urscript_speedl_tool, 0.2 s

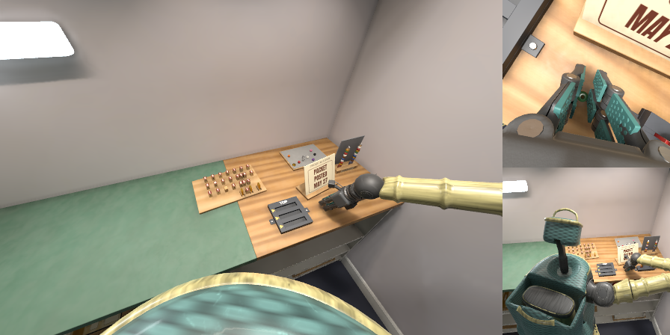R 343 644 448, -24 91 33, 81 0 59, 15. Base. Camera 670, 0 68 73, 100 0 0

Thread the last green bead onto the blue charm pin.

speedl(in_tool([0.035, 0.001, -0.070, 0.00, 0.00, 0.00]), a=5)
rq_move(226)
set_base([0.000, 0.000, 0.00])
